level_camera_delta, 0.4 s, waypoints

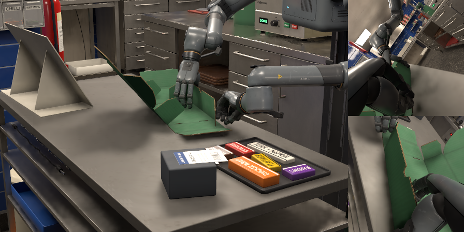R 56 541 1901, 3 99 10, -35 11 -93, 60, tips 18 10 124, 27 90 124, 6 84 125, -16 81 121. L 161 540 1675, -39 82 43, 12 51 -86, 0, tips 16 -40 123, 24 -52 125, 6 -50 124, -13 -51 121. Base. Camera 1404, 0 30 95, 100 1 0

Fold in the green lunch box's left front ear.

R500507503503500499498t499500500i500497500m500499500r500500500 L450501513494499480500t501498500i500503499m500501500r500499500 B500500500
